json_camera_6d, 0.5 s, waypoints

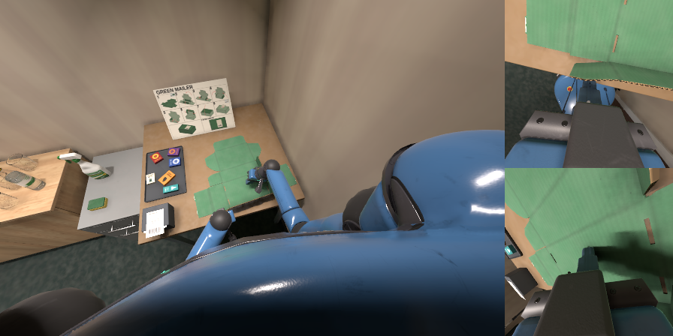R -23 77 939, -50 36 79, 87 20 45, 0. L -132 243 811, -9 25 96, 94 -29 17, 0. Base. Camera 870, 0 -50 -87
{"right": {"position": [-0.023, 0.077, 0.939], "rotation": [-0.001, -0.913, 0.409, 0.867, 0.203, 0.455], "gripper": 0.000}, "left": {"position": [-0.132, 0.243, 0.811], "rotation": [-0.327, -0.922, 0.209, 0.941, -0.295, 0.169], "gripper": 0.000}, "base": [0.000, 0.000, 0.000]}

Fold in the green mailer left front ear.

{"right": {"position": [-0.023, 0.086, 0.950], "rotation": [-0.005, -0.911, 0.412, 0.875, 0.195, 0.442], "gripper": 0.001}, "left": {"position": [-0.157, 0.199, 0.855], "rotation": [-0.328, -0.914, 0.241, 0.941, -0.292, 0.172], "gripper": 0.005}, "base": [0.000, 0.000, 0.000]}
